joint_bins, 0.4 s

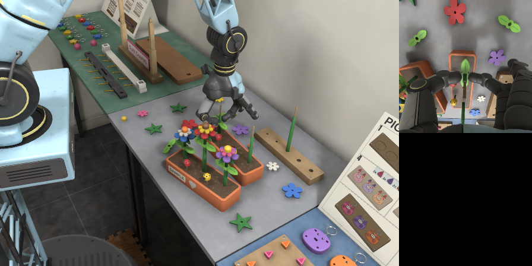R joints -14 35 1 122 0 24 -2, 583 145 91, -1 1 -100, 96 29 -1, 13, tips 0 -20 158, 30 100 173, 0 16 160, -30 111 168. Torso joints 498. Camera 276 -736 794, 21 75 -63, 97 -25 2

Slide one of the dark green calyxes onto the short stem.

128 124 128 128 128 132 128 36 128 126 128 128 144 118 128 132 128 128 134 123 128
